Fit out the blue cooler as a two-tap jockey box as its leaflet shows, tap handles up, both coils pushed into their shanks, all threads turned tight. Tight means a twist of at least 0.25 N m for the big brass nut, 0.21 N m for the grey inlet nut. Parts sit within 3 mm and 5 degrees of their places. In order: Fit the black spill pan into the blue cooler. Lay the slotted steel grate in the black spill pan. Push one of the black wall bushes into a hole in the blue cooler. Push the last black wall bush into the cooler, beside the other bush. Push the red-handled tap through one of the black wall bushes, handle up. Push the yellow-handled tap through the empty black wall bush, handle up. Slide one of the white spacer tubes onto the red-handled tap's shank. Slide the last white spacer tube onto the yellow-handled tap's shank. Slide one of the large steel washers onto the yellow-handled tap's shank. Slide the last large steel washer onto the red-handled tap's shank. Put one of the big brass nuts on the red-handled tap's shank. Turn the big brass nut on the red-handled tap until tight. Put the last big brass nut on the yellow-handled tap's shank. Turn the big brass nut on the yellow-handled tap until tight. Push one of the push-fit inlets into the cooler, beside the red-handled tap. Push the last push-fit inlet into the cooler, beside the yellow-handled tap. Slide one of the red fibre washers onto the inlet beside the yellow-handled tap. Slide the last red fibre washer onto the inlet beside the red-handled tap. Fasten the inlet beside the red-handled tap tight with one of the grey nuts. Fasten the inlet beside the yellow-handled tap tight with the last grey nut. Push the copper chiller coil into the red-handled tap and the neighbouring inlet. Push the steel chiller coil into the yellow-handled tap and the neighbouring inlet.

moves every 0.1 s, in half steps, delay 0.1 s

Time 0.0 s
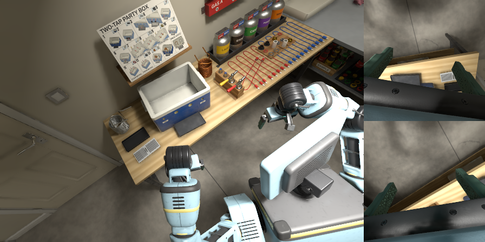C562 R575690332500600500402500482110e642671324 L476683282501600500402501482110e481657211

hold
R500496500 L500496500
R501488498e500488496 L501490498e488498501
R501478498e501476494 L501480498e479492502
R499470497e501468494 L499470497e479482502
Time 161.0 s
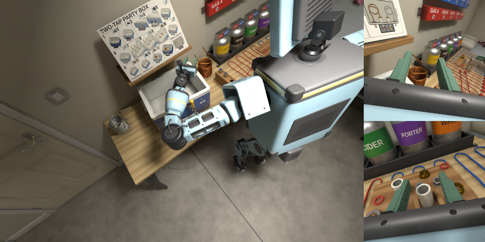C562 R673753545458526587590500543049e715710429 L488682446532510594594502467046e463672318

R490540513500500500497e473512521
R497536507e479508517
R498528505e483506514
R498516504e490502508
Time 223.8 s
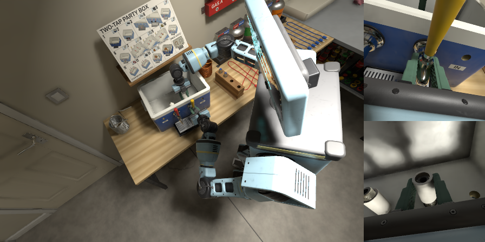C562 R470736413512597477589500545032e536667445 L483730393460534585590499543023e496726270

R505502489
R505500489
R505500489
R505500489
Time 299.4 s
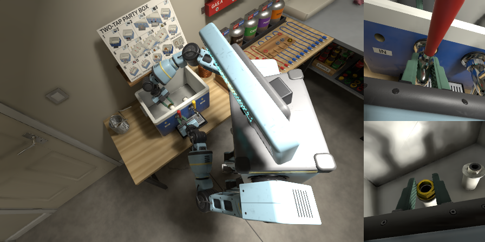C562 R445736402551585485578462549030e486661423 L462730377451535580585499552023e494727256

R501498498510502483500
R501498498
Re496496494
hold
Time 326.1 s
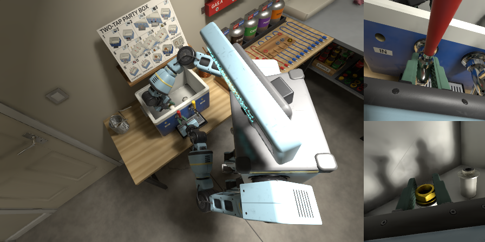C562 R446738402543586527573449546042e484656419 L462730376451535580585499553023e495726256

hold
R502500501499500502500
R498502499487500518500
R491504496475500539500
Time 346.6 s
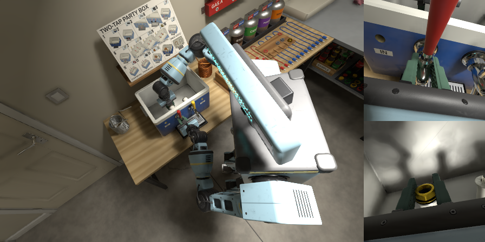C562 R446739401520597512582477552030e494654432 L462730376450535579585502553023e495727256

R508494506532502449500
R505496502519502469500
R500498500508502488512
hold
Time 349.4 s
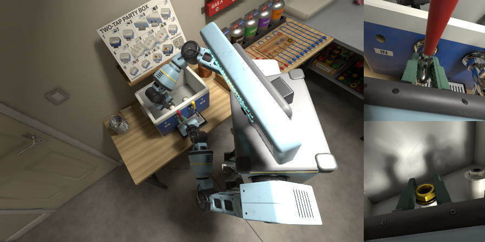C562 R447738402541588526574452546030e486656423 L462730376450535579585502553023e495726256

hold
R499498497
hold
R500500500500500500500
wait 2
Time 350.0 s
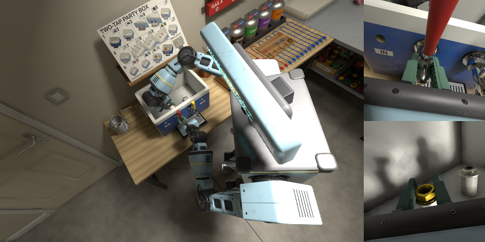C562 R447738402543587526574450545030e484657421 L462730376450535579585502553023e494726256

hold
R498500499500500500512
hold
R500500500
hold
R500500500499500502500
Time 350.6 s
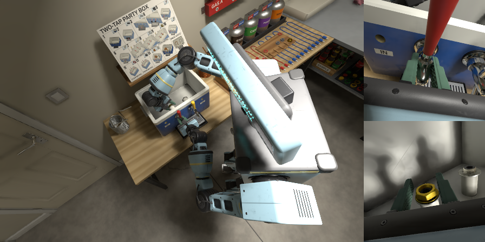C562 R447738402543587526574450546042e484657420 L462730376450535579585502553023e494726256

R496502498490500517500
R491504496477500536500
R489504495465500552500
R488504492460500563500
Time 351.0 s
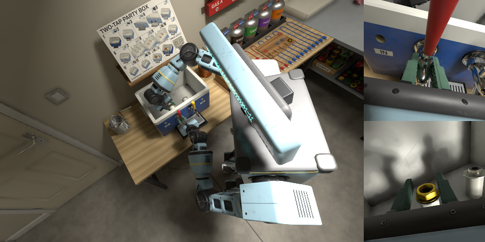C562 R446739401526595516581469550042e494656432 L462730376450535579585502552023e494726256

R486502492458500569500e609508594
R484500491456500568500e613518580
R486496492460498563500
R490496493466500555460
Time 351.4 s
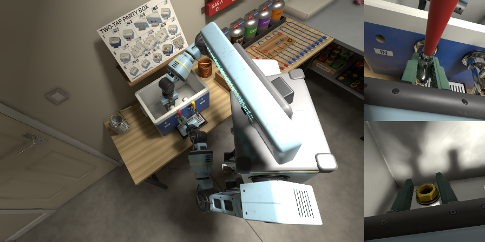C562 R442739399477596486582527550042e516659449 L462730376450535579585502552023e494726256

R495498496477500536460
R498500499489500515462
hold
R498500499501500498500
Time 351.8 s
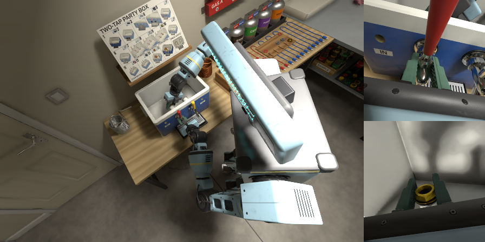C562 R442738398457587474574550545030e524662452 L462730376450535579585502553023e494726256

R501502503510500483500
R506504505524500462500
R510504507534500445500
R512504508541502435500e390468432
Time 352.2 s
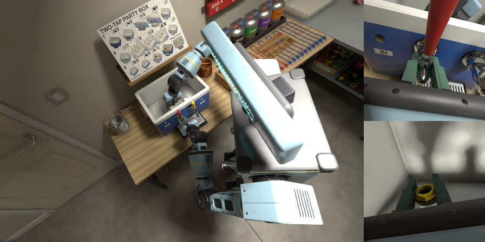C562 R443739399474595484581531550030e513659447 L462730376450535579585502553023e495726256

R514500508542502431500e380470412
R512496508542502431500
R510494507540502437500
R508492506536502446500
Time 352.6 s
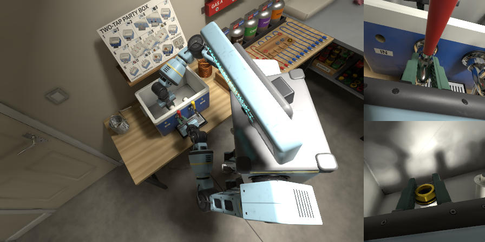C562 R446739401528594517580467550030e490656428 L462730376450535579585502553023e495726256

R505494502523502464500
R501496498509500484512
hold
hold
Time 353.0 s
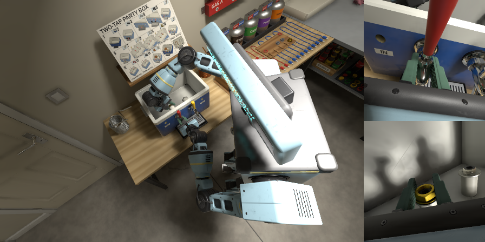C562 R447738401543586527573450546042e484657420 L462730376450535579585502553023e494726256

R500500500500502500500
R501502503499502502500
R497504501490500517500
R492504498476500538500
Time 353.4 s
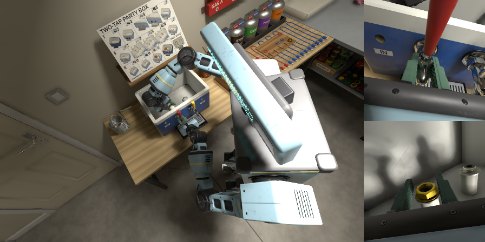C562 R447739401541587525574452546042e486657423 L462730376450535579585502552023e494726256

R489504495466500555500e576482590
R488504492460500563500
R486502492457500566500
R484498493456500568500
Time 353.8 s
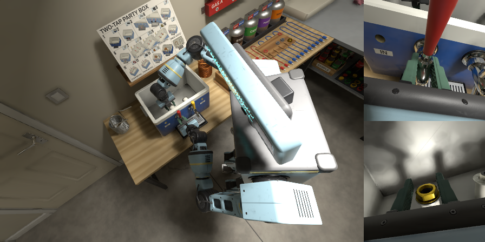C562 R444739400502600501585498553042e505656442 L462730376450535579585502552023e494726256

R486496492460500563500
R490496493466498555460
R495496496477498536460
R498498499492500514460
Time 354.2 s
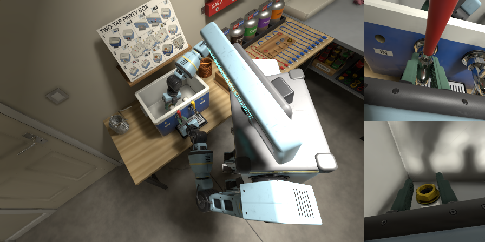C562 R442738398460588475575547547034e524662452 L462730376450535579585502552023e494726256

hold
R498500499
R502502501510500483500
R505506504524500462500e436474471
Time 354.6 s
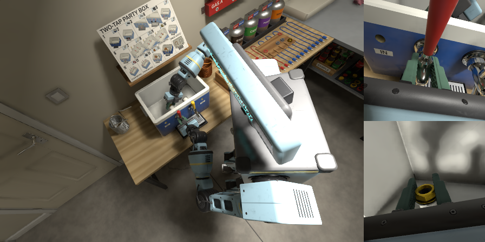C562 R442738398459588474574548546030e522661452 L462730376450535579585502553023e494726256

R508506506534502445500
R512504508540502437500
R514502508544502432500
R514498508545502430500
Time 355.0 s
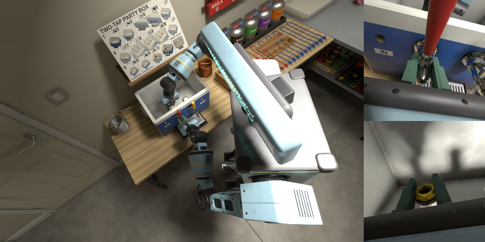C562 R444739400498600498584503553030e501656439 L462730376450535579585502553023e495726256

R512496508540502437500e400498397
R509494504536502446500
R505494502522502466500
R503496499509502484512
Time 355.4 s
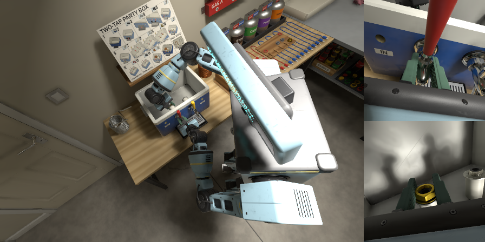C562 R447738402540588525574453547030e485657421 L462730376450535579585502553023e495726256

R499498497
hold
hold
R501502503499500502500
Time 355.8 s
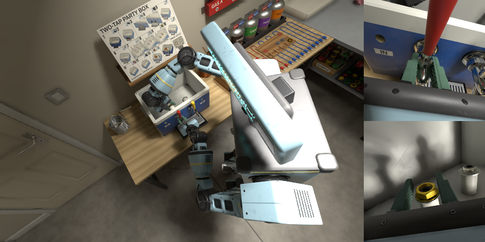C562 R447738401543586526573450546042e484657420 L462730376450535579585502552023e494726256

R497504501490500517500
R493504497476500538500
R489504495466500555500
R487504494460500563500
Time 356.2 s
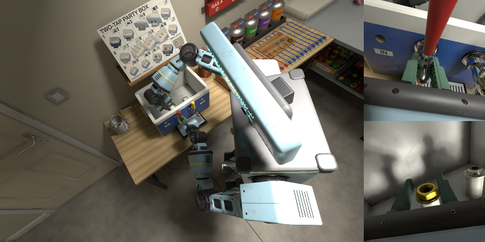C562 R446739401526595516581470551042e494655432 L462730376450535579585502552023e494726256

R486502492457500566500e607506593
R484498491456500568500
R486496492460500563500
R490494493466500555460
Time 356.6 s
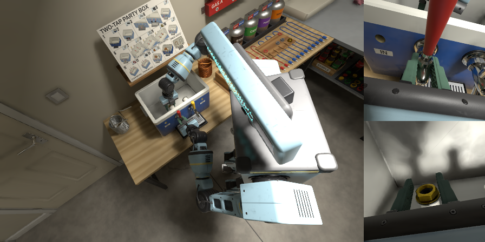C562 R443739399477596486582527551042e516659449 L462730376450535579585502552023e494726256

R495496496477500536460
R498498499489500515463
hold
R498500499501500498500
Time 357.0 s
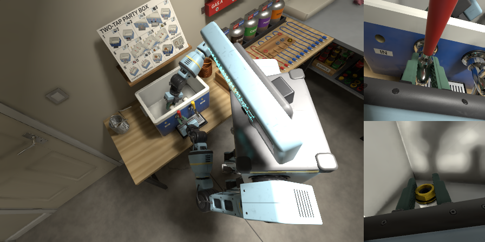C562 R442738398458587474574550546030e524662452 L462730376450535579585502553023e494726256

R502502501510500483500
R505504504524500462500
R508506506534500445500e408468451
R512504508540502437500e390466432
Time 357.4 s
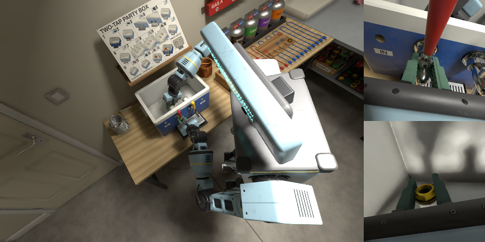C562 R443739399480597487582524552030e513658447 L462730376450535579585502553023e495726256

R513502510542502431500e385474415
R514498508542502431500
R510496507540502437500
R510494507536502446500
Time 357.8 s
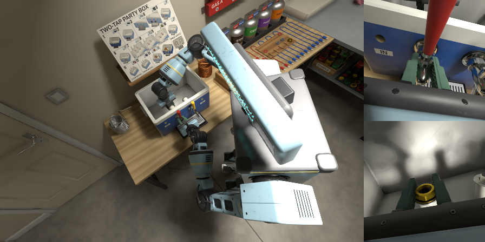C562 R446739401523596514582473551030e490655428 L462730376450535579585502553023e495726256

R505494502525502465500
hold
hold
R499500497500502500512
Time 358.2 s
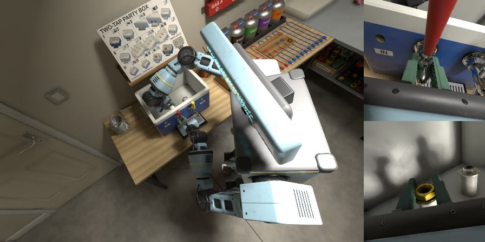C562 R447738402542587526574450546030e484657420 L462730376450535579585502553023e495726256

hold
hold
hold
R501500503500500500500
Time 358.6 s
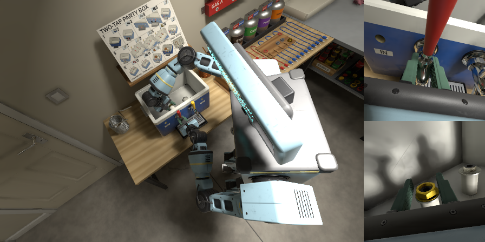C562 R447738401543587526574450546042e484657420 L462730376450535579585502552023e494726256

R497502501490500517500
R492504498478500538500
R488504497466500555500e574482589
R487506494460500563500e595494596
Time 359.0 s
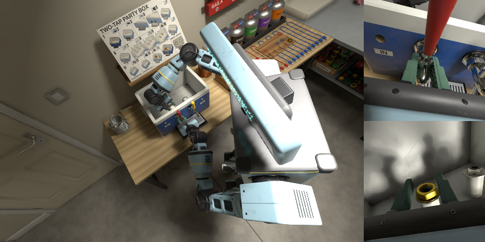C562 R446739401525595516581470550042e494655432 L462730376450535579585502552023e494726256

R486504492458500567500e609510594
R484498491458500569500e614522583
R488498492460498563500e606530566
R490496493464498554460
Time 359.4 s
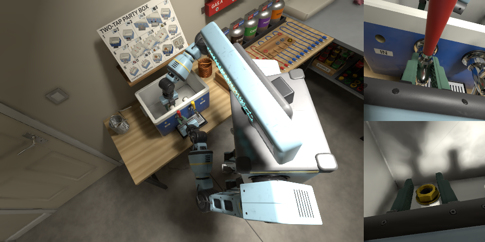C562 R443739399477596487582527550042e516659449 L462730376450535579585502552023e494726256

R493496497477500536460
R496498498491500516460
R498500499
R500500500501500498500
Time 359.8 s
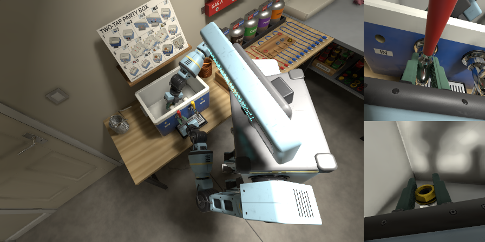C562 R442738398457587474574550546030e524661452 L462730376450535579585502553023e494726256

R504502502510500483500
R506504505522500462500
R508504506534502445500
R512504508541502435500e390468432
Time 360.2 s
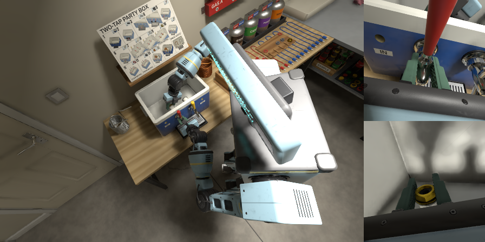C562 R443739399480597488582524551030e513658447 L462730376450535579585502553023e495727256

R514500508542502431500e385472415
R514498508542502431500e389486401
R510496507540502437500
R509494504536502446500
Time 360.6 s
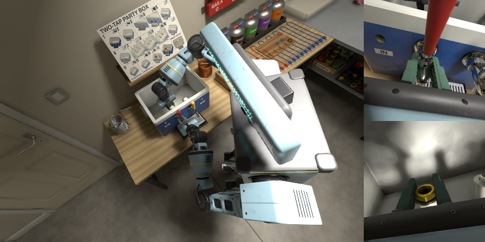C562 R446739401528594517580467550030e490655428 L462730376450535579585502553023e495726256

R505494502522502466500
R501496498510502487512
hold
hold
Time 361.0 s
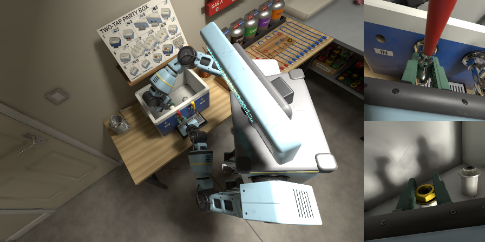C562 R447738401542587527574450546042e484657420 L462730376450535579585502553023e494726256

hold
R501502503499502502500
R497504501488500517500
R492504498476500538500
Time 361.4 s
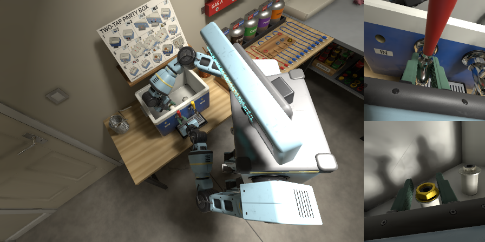C562 R447739401541588525575452546042e486656423 L462730376450535579585502552023e494726256

R489504495466500555500
R487504494460500563500e595494596
R484502491458500567500e607506593
R486500492458500569500e612520582
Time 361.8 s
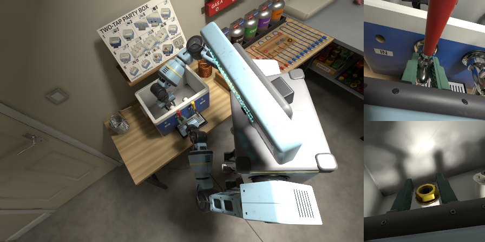C562 R444739400502600501585498552042e505655442 L462730376450535579585502552023e494726256

R486496492460498563500
R490494493466498555460
R494496495477500536460
R496498498489500515460
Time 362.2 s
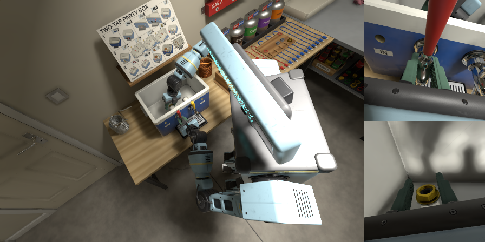C562 R442738398458587475575548546031e523661452 L462730376450535579585502553023e494726256

R498500499
R498500499501500498500
R502502501510500483500
R506504505524500462500
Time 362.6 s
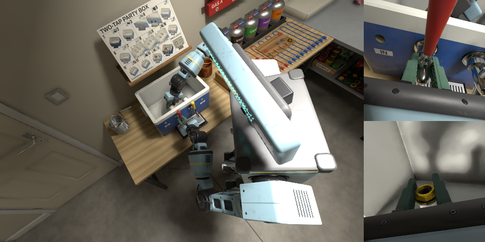C562 R442738398459588475575548546030e522660452 L462730376450535579585502553023e494727256

R510506507534500445500
R512504508541502435500
R514502508542502431500e383472414
R514498508542502431500e387482400
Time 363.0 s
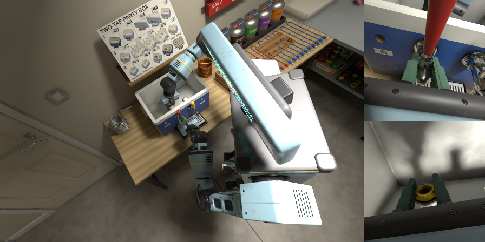C562 R445739400505600503585494553030e501655439 L462730376450535579585502553023e495727256

R512496508540502437500
R509494504536502446500
R505494502522502466500
R503496499510502487512
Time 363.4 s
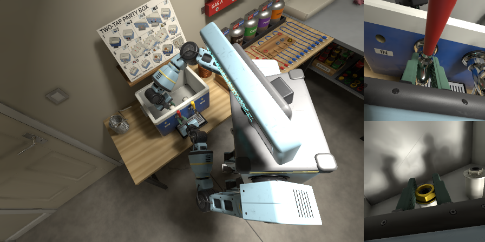C562 R447739401540588525575453547030e485657421 L462730376450535579585502553023e495727256

hold
hold
hold
R499502502498500499500
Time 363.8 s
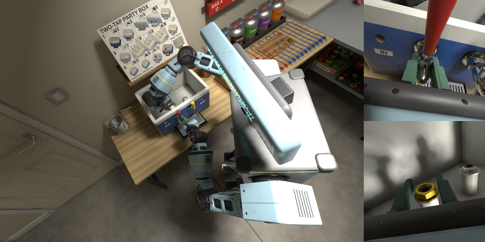C562 R447738401542587526574450545042e484657420 L462730376450535579585502552023e494726256

R496504500488500517500
R492506498476500538500
R490504498466500555500e576482588
R487504494462500564500
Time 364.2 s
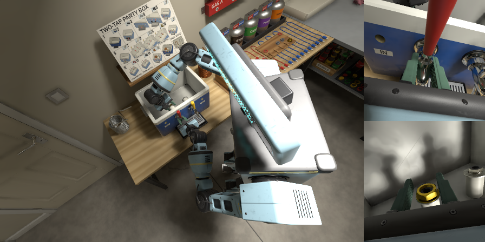C562 R445739401520597512583476551042e494654432 L462730376450535579585502552023e494726256

R484500491458500569500
R485500489458498569500
R486496492461498561500
R490496493464500554460
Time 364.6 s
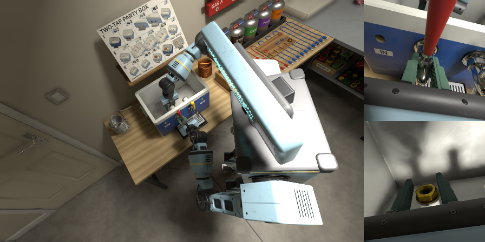C562 R443739399477596486582527551042e516659449 L462730376450535579585502552023e494726256

R493496497477500536460
R498498499491500516460
hold
R498500499501500498500
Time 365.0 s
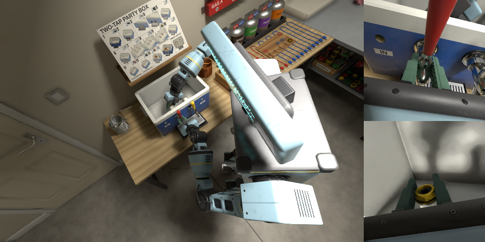C562 R442738398457587474574550545030e524661452 L462730376450535579585502553023e495726256

R502502501510500483500
R506504505524500462500e438474472
R508504506534500445500e408466451
R512504508541502435500e390468432
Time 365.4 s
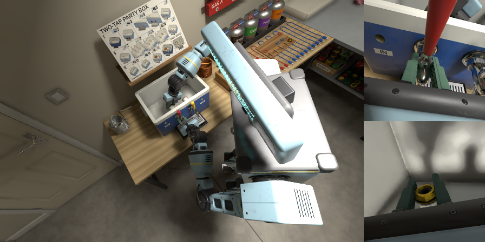C562 R443739399474595484581530550030e513657447 L462730376450535579585502553023e495726256

R514500508542502431500e385476415
R514498508542502431500e390488404
R512494508540502437500e403502399
R511494505536502446500e422514407
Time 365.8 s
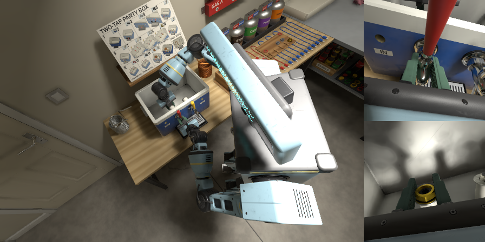C562 R446739401523596514582473551030e490655428 L462730376450535579585502553023e495727256

R505494502522502466500
R503498499508502486500
hold
hold
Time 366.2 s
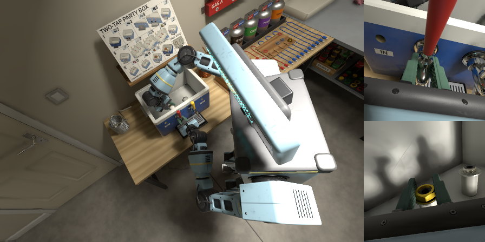C562 R447738401542587526574451546030e484656420 L462730376450535579585502553023e494726256

R499498497501500498512
hold
hold
hold
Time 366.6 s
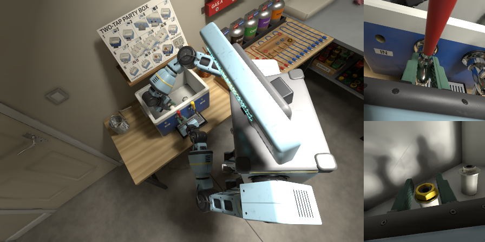C562 R447738401543587526574450546042e484656420 L462730376450535579585502552023e494726256

R499502502497502507500
R496506500483500527500
R491506496472500547500
R489504495464500560500
